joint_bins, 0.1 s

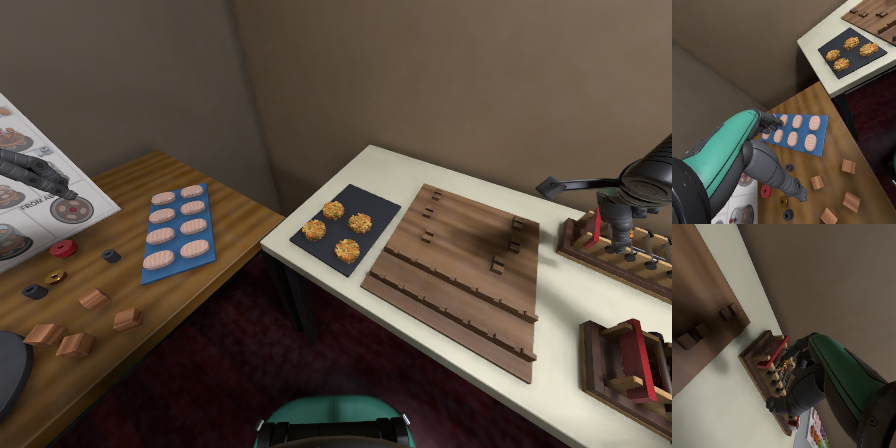R joints 76 97 -70 125 44 -90 48, 394 -515 116, -26 -46 -85, 87 -49 1, 44, tips 15 6 124, 15 87 125, 6 43 74, -10 40 66, -22 39 60. L joints 70 123 -48 126 125 -60 -20, 346 394 220, 0 0 -100, -90 43 0, 96, tips 15 12 123, 21 -106 124, 4 -106 125, -13 -107 122, -28 -104 102. Torso joints 233. Base. Camera 144 -3 423, 67 -2 -74, -3 -100 0

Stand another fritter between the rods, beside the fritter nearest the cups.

129 124 130 132 135 133 136 117 128 128 128 128 128 128 128 128 128 128 128 128 128 128 128 128 128 128 128 128 128 128 255 128 128 128 128 128 128 128 128 128 128 128 128 128 128 128 128 128 128 128
